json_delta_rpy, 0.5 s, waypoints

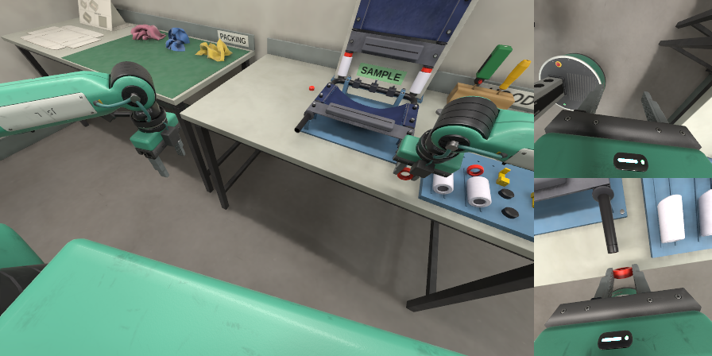R 560 -245 887, 33 -9 -94, -25 -97 1, 34. L 430 368 894, 0 0 -100, 100 -1 0, 72. Base. Head 15 51. Camera 128 20 1294, 61 16 -78, 26 -97 0

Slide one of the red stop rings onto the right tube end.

{"right": {"position": {"x": 16.6, "y": 6.7, "z": -12.7}, "rotation": {"roll": 0.2, "pitch": -0.2, "yaw": 0.0}, "grip": 0.22}, "left": {"position": {"x": -0.5, "y": 0.0, "z": -0.3}}}
